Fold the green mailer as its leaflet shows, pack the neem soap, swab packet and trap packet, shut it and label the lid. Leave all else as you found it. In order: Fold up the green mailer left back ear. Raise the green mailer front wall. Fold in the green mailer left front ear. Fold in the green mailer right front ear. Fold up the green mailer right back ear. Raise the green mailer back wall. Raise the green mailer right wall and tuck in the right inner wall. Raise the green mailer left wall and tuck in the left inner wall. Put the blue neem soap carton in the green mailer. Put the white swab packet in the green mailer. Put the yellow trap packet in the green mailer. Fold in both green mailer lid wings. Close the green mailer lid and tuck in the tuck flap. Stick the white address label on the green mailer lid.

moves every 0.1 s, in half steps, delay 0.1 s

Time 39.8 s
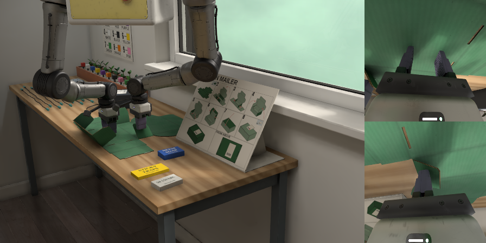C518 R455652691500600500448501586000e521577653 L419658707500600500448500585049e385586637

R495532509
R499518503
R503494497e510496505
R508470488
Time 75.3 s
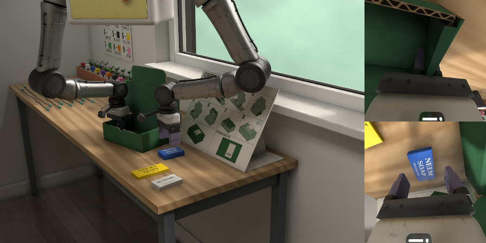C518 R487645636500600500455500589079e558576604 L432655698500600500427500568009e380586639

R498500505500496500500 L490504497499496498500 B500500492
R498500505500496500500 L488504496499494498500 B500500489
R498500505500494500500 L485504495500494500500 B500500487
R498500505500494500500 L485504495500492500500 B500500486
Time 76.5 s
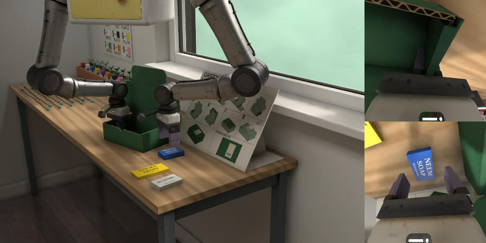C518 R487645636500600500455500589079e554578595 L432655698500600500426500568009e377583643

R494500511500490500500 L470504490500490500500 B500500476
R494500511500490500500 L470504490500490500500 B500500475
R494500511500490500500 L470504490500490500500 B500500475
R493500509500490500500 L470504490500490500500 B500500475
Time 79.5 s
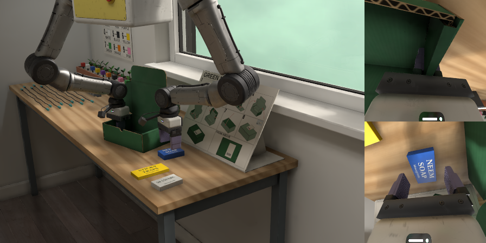C518 R488651635500600500453500588079e543580580 L432655697500600500426500567009e372576652

R500544500
R500534500
R502520499
hold
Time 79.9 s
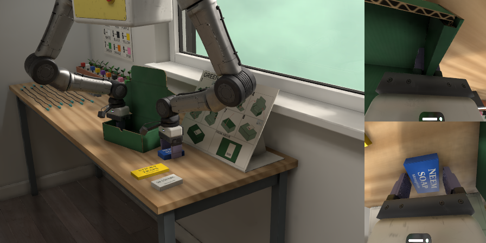C518 R488658635500600500452500588064e541581581 L431655697500600500426500567009e372576652

hold
R500500500
hold
hold
R496476506500500500490e509496507
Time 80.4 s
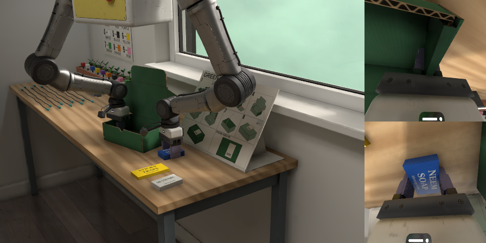C518 R488658635500600500452500588054e541581581 L432655697500600500426500567009e372576652

R490446513e513494510
R483414524e513496516
R475400534500498500500e505500528
R455404561500488500500e485506562
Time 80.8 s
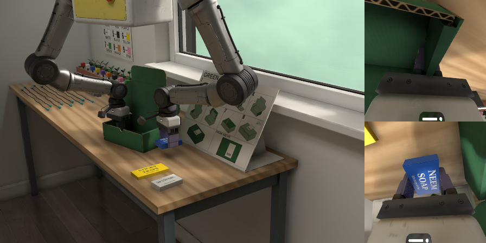C518 R485643639500600500452500588054e543580584 L432655697500600500426500567009e372576652

R437422585500478500500e463510596
R420450609500468500500e442510621
R414478615500464500504e430502628
R422508602500466500500e430496611
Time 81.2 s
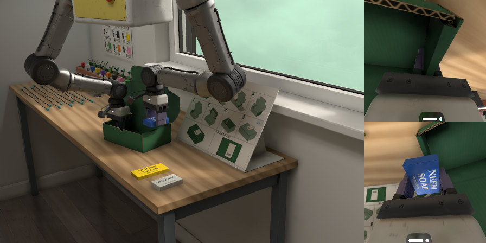C518 R470631660500600500435500576054e532582607 L432655697500600500426500567009e372576652

R440536577500474500500e437494581
R467570543500484500500e453500540
R489590515e467504509
R501590497e474508495
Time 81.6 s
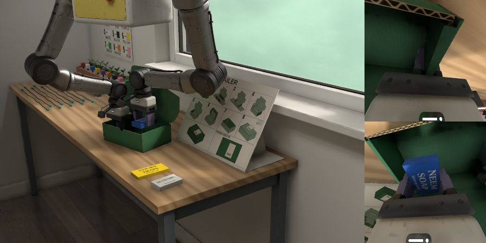C518 R461644671501600499426501567054e521581618 L431655698500600500426500567009e372576652

R503576497e478506494
R502558499e481504497
R500540500e487502499
R499520498
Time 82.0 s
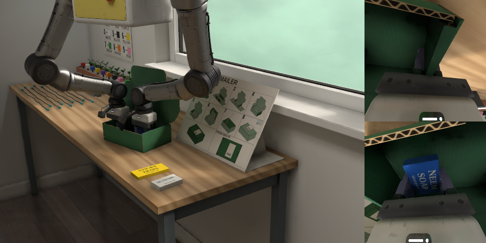C518 R461656670500600500426500567054e517582618 L432655697500600500426500567009e372576652

hold
R502500499
hold
R502500499500500500514
hold
R500500500
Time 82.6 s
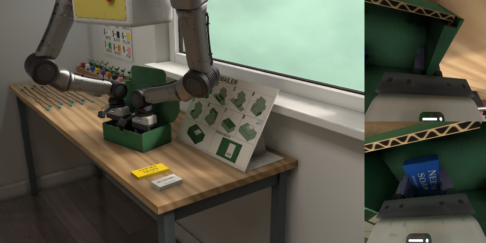C518 R461657670500600500426500567054e517582617 L432655697500600500426500567009e372576652

hold
hold
hold
hold
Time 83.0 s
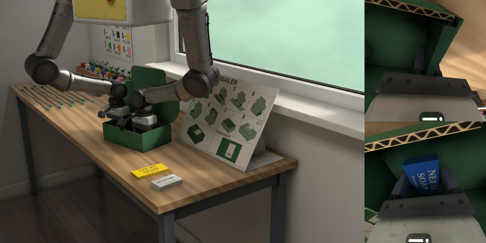C518 R461657670500600500426500567068e517582617 L432655697500600500426500567009e372576652

hold
R500496500
R500468500
R500436500
R502406499e534492499
R503392490500502500508e539492500
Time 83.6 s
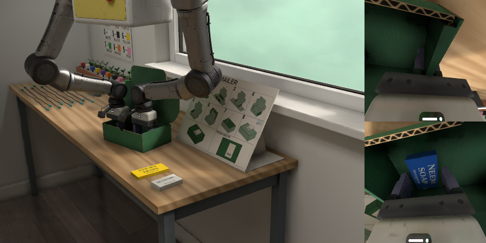C518 R461648670500600500426500567068e521582617 L431655697500600500426500567009e372576652

R512406454500504500500e545498474
R521436412500506500500e551506439 L501500497
R531472376498508501500e554508408 L508500486
R535494364498508501500e555504393 L516500474
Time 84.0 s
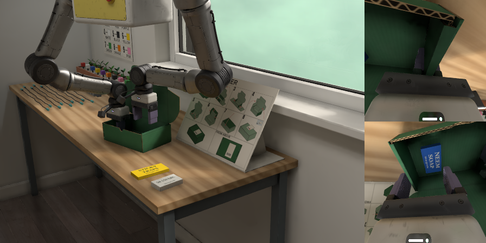C518 R465631658500600501428499569076e531582606 L432655697500600500426500567009e372576652

R537504359499508498500e552498385 L527500459500502500500
R536504357499508498500e551490383 L535500446
R536504357500510500500e548482382 L538500438500502500500
R537504359498510501500e548472382 L540500437500502500500
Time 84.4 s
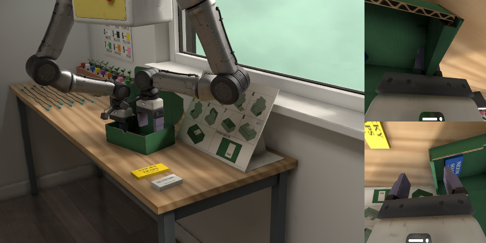C518 R472632630500600500432500573076e542580582 L437655688500600500426500568009e376576645

R536504361498508501500e545462384 L539500442500502500500
R535506364500508500500e540454388 L536500445
R532516369500508500500e534450396 L526500457500502500500
R530528379e528450412 L515500473500502500517
